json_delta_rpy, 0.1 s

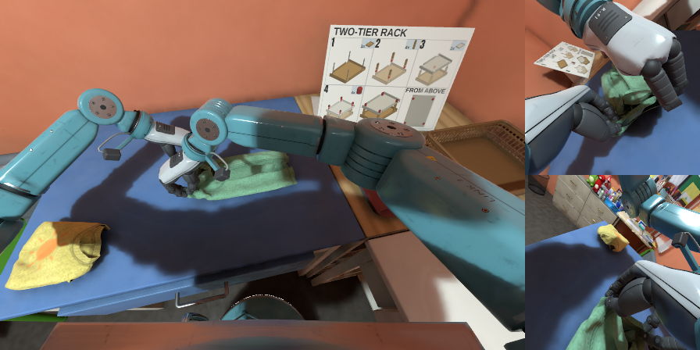R 425 188 833, -1 1 -100, -18 98 1, 0, tips 14 45 122, 19 58 125, 4 56 124. L 525 208 832, 1 -4 -100, -28 96 -4, 0, tips 15 -43 123, 21 -53 125, 3 -53 124. Base. Head 0 55. Camera 182 0 1253, 57 0 -82, 0 -100 0

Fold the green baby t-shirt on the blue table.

{"right": {"position": {"x": 0.4, "y": -3.6, "z": 8.0}, "rotation": {"roll": 0.4, "pitch": 0.2, "yaw": 0.2}}, "left": {"position": {"x": 1.2, "y": -3.3, "z": 8.2}, "rotation": {"roll": 0.4, "pitch": 0.1, "yaw": 0.2}}}
